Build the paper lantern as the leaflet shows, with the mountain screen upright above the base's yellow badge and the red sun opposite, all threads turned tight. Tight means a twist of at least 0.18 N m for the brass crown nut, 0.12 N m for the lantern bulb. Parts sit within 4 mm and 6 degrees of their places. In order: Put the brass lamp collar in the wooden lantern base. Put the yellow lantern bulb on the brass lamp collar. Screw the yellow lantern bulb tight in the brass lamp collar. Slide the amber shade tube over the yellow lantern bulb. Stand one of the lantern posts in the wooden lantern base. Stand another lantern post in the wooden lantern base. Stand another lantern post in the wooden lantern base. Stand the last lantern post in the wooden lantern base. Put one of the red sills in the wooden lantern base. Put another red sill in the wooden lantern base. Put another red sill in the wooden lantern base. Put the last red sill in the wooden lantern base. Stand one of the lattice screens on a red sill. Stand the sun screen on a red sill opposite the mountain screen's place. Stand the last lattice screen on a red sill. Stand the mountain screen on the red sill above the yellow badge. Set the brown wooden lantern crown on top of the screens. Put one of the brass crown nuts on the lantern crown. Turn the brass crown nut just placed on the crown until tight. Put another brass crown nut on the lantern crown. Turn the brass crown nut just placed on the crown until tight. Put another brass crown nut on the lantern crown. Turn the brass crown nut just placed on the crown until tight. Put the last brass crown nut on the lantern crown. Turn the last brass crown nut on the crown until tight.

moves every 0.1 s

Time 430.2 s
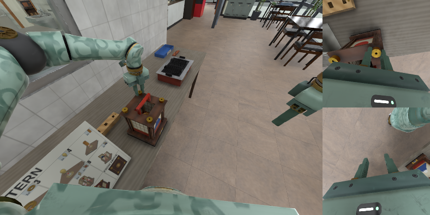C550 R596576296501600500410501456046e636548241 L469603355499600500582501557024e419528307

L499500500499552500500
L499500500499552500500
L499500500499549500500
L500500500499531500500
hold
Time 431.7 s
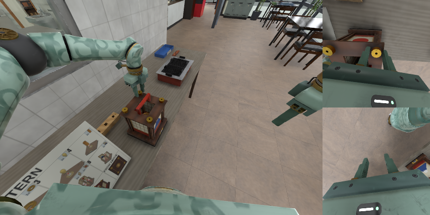C550 R596576296501600500410501456046e636548241 L469603355499600499550501587035e419529307

L500499500501447500500
L500499499501447500500
L500500499500448501500
L500500500500448501500
L500499500501448500500
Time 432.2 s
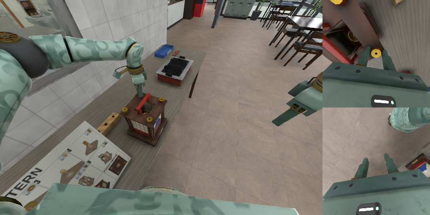C550 R596576296501600500410501456046e636548241 L469603355499600499454501589035e418531307

L499499499501447500500
L500500499501447501500
L500500500500448501500
L500500500500448501500
L500499499501448500500
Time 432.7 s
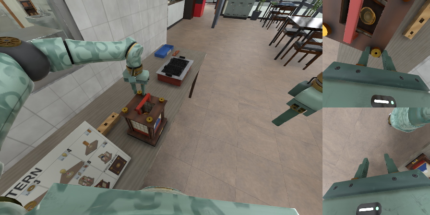C550 R596576296501600500410501456046e636548241 L469603355499600499400499510035e417533307

L500499499501448500500
L500500499500448501500
L500500500500447501500
L500500500501448500500
L499499500501448500500
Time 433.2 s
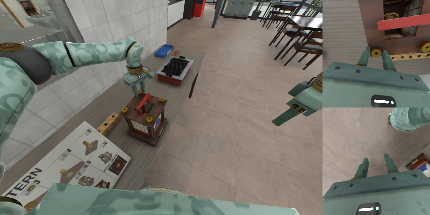C550 R596576296501600500410501456046e636548241 L469603355499600500437499422035e416536307

L499500499500447501500
L500500499500447501500
L501499500500448500500
L500499500500448500500
L500500499500448501500
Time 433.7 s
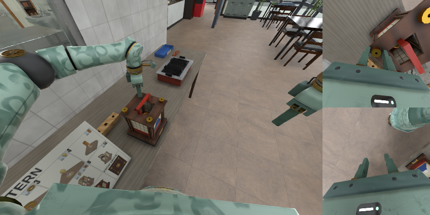C550 R596576296501600500410501456046e636548241 L469603355499600499522499402035e416540307

L500500499500448501500
L500500499501452501500
L500499500501470500500
L500500500500489500500
hold
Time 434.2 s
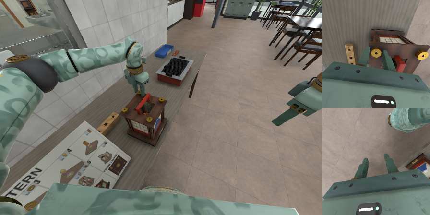C550 R596576296501600500410501456046e636548241 L469603355499600499584500445035e416542307

hold
L500499499500500500482
hold
hold
hold
